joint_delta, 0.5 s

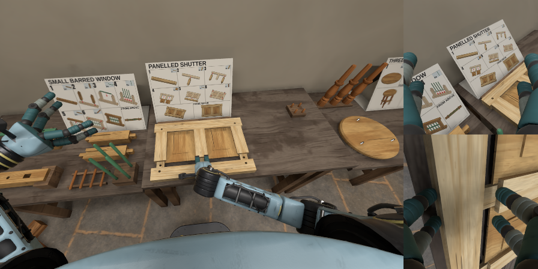R joints 10 21 -64 112 -11 -84 66, 376 -35 41, 54 0 -84, 84 1 54, 61, tips 19 -43 131, 19 34 131, -19 34 131, -19 -44 131. L joints -11 12 43 129 -87 74 -154, 434 316 362, 80 -60 -7, -60 -76 -25, 112, tips 19 66 131, 19 -66 131, -19 -66 131, -19 66 131. Torso joints 788. Base. Camera 120 -7 677, 56 -6 -83, -10 -100 0

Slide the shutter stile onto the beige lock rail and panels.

R490499496511488493509491t500506500i500498500m500497500r500508500 L500500500499500500500500 B500500500
